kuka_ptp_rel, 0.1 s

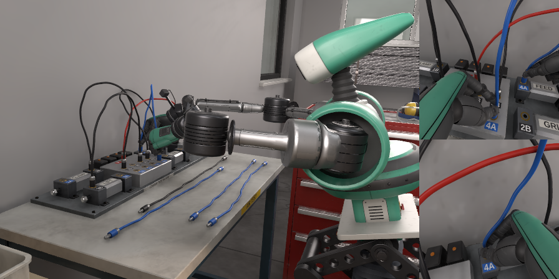R joints 105 27 -87 62 62 -45 89, 806 -100 99, 31 55 -77, 87 -49 0, 0, tips 15 38 125, 17 54 126, 7 44 69, -10 41 62, -22 40 56. L joints 110 27 -95 93 43 -62 125, 685 -21 96, 35 -53 -77, -86 -50 -4, 0, tips 19 -41 125, 23 -56 127, 6 -43 68, -10 -41 61, -21 -40 55. Torso joints 134. Base. Camera 44 1060 413, 38 -90 -21, -92 -40 5

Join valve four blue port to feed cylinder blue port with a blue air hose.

R: PTP_REL {A1 0.03, A2 -0.04, A3 0.01, A4 0.00, A5 -0.02, A6 -0.06, A7 0.02}
R: GRIP(0.5)
R: SET_thumb({thumb_x 0.4, thumb_y 1.6, thumb_z -0.6})
R: SET_index({index_x 0.6, index_y -1.4, index_z -0.5})
L: PTP_REL {A1 -0.02, A2 0.08, A3 -0.01, A4 0.08, A5 -0.03, A6 0.02, A7 0.04}
L: SET_thumb({thumb_x 0.4, thumb_y -1.1, thumb_z -0.7})
L: SET_index({index_x 0.3, index_y 1.0, index_z -0.3})
